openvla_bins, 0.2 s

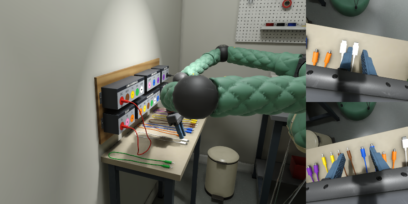R 221 74 1260, 33 93 16, -36 28 -89, 60. L 145 164 1107, 33 93 13, -41 27 -87, 22. Base. Camera 1321, 1 -95 -30

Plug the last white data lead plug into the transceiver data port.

128 128 128 128 128 128 139 128 135 130 128 124 127 52 128 128 128
